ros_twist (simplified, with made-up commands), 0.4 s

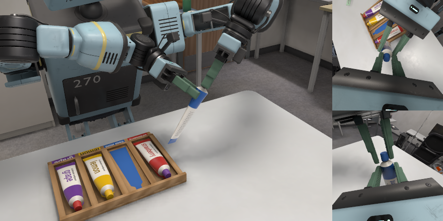R 514 149 180, 84 39 -37, 54 -69 49, 36. L 518 175 207, -1 -57 -82, -72 57 -39, 24. Base. Camera 1117 -204 553, -78 35 -51, 43 90 -5

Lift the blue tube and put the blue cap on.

right_twist: {linear: {x: 0.000, y: 0.000, z: 0.000}, angular: {x: 0.00, y: 0.00, z: 0.00}}
right_gripper: {position: 0.030}
left_twist: {linear: {x: 0.001, y: 0.000, z: 0.002}, angular: {x: 0.01, y: 1.14, z: 1.64}}
left_gripper: {position: 0.024}
cmd_vel: {linear: {x: 0.000, y: 0.000}, angular: {z: 0.000}}
